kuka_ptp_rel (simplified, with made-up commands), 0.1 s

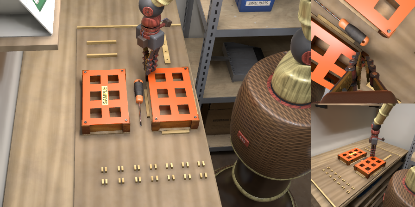R joints 46 12 37 96 0 35 -62, 392 -366 86, -1 1 -100, 29 -96 -1, 8. Torso joints 296. Base. Camera 978 624 1208, -35 -55 -75, -87 48 5

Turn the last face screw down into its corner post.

PTP_REL {A1 0.04, A2 0.05, A3 -0.01, A4 -0.08, A5 -0.26, A6 -0.05, A7 12.95}
GRIP(0.0)
